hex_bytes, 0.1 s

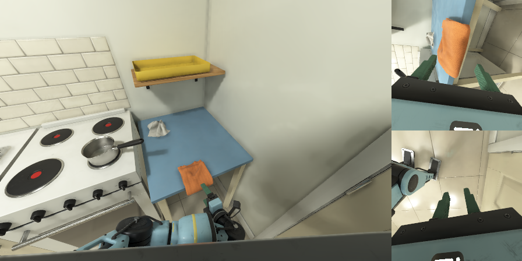R 289 881 29, 0 100 0, 83 0 55, 32. L 43 629 278, -38 38 84, 15 93 -35, 85. Base. Head -3 40. Camera 1450, 0 65 76, 100 0 0

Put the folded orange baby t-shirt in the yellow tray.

800800800800800800B5D7F581283E800800800392800800800800800
